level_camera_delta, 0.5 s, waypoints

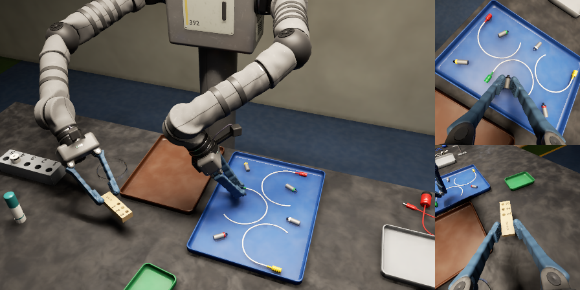R -288 732 695, 54 62 -56, -71 -3 -71, 29. L 48 752 733, 53 85 -1, 6 -5 -100, 11. Camera 1651, 0 63 77, 100 1 0

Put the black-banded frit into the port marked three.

R543470538495494502491 L469488521489491545489
